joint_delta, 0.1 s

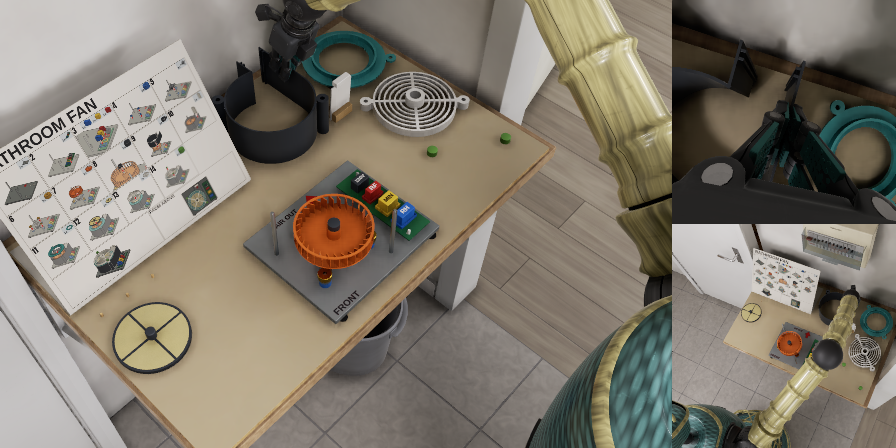R joints 126 31 4 74 -32 -32 12, 925 -569 939, 33 -9 -94, -25 -97 0, 3. Torso joints 648. Base. Camera 242 423 2008, 29 -52 -80, -87 -49 0

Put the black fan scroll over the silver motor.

R508499498503501496500497
